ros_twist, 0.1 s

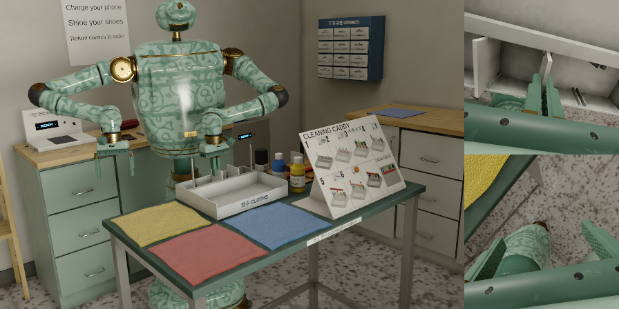R 273 -333 114, 16 -4 -99, -29 -96 0, 110. L 340 36 77, 1 0 -100, 27 -96 0, 4. Base. Camera 1879 -486 610, -90 35 -27, 37 93 -5

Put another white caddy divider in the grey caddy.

right_twist: {linear: {x: 0.000, y: 0.000, z: 0.000}, angular: {x: 0.00, y: 0.00, z: 0.00}}
right_gripper: {position: 0.110}
left_twist: {linear: {x: 0.002, y: 0.000, z: -0.024}, angular: {x: 0.00, y: 0.00, z: 0.00}}
left_gripper: {position: 0.000}
cmd_vel: {linear: {x: 0.000, y: 0.000}, angular: {z: 0.00}}
